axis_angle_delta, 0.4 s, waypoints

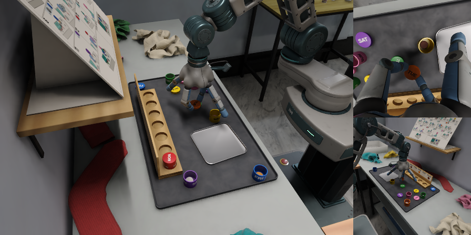R 492 -127 62, 0 0 -100, 81 58 0, 32, tips 0 -25 156, 117 0 144, 0 26 157, -116 0 145. Base. Camera 746 526 650, -20 -70 -69, -96 28 -1

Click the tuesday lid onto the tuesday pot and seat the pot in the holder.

position: -4.5 -8.1 2.0; rotation: -0.51 0.62 0.59 0.1; gripper: 1.7; thumb: 0.0 2.2 -1.2; index: -1.0 0.0 0.7; middle: 0.0 -3.6 -2.2; ring: 1.1 0.0 0.7
base: 0.0 0.0 0.0
